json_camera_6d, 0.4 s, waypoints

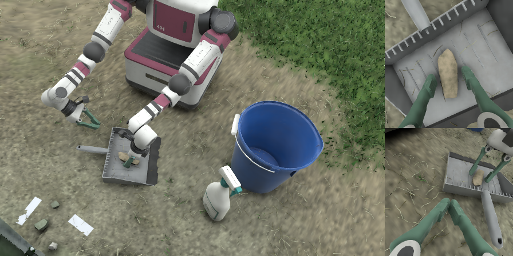R -415 -12 1293, 64 52 56, -8 78 -62, 0. L -265 128 1273, -44 46 77, 26 -75 60, 55. Camera 1154, 13 -58 -80
{"right": {"position": [-0.415, -0.012, 1.293], "rotation": [0.763, -0.355, -0.540, -0.081, 0.777, -0.624], "gripper": 0.000}, "left": {"position": [-0.265, 0.128, 1.273], "rotation": [-0.857, -0.469, -0.213, 0.262, -0.753, 0.604], "gripper": 0.055}}

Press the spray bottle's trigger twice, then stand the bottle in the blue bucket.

{"right": {"position": [-0.413, -0.019, 1.282], "rotation": [0.763, -0.354, -0.540, -0.081, 0.777, -0.624], "gripper": 0.001}, "left": {"position": [-0.263, 0.121, 1.263], "rotation": [-0.857, -0.469, -0.213, 0.261, -0.753, 0.604], "gripper": 0.055}}
